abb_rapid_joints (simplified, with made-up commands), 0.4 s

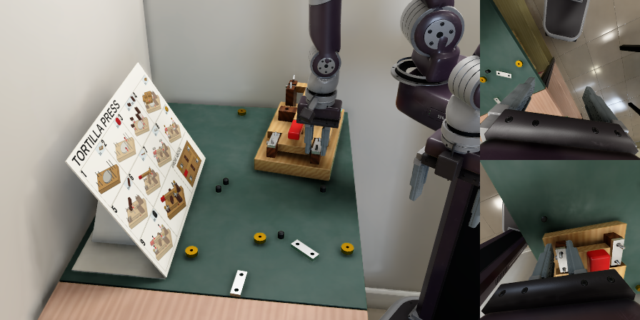R joints 47 15 47 122 0 -4 105, 207 -347 946, 0 0 -100, 46 -89 0, 26. L joints -31 11 33 104 0 32 31, 350 14 1056, 0 0 -100, 0 100 0, 94. Torso joints 820. Base. Camera 1078 224 1602, -60 -57 -56, -68 73 -1
T_ROB_R: MoveAbsJ [47.2,14.7,46.5,122.5,0.1,-3.8,105.4], v10, fine, tool0;
T_ROB_R: g_MoveTo 25.8;
T_ROB_L: MoveAbsJ [-30.9,10.7,32.7,104.4,0.1,32.2,30.9], v10, fine, tool0;
T_ROB_L: g_MoveTo 94.0;
Set_torso [819.9];
Set_base [0.0,0.0,0.0];

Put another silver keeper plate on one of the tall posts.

T_ROB_R: MoveAbsJ [37.0,12.4,38.8,125.3,-0.1,3.4,105.5], v150, fine, tool0;
T_ROB_L: MoveAbsJ [-30.9,10.2,34.4,103.1,0.1,32.4,30.8], v20, fine, tool0;
Set_torso [821.7];
Set_base [0.0,-0.1,0.0];
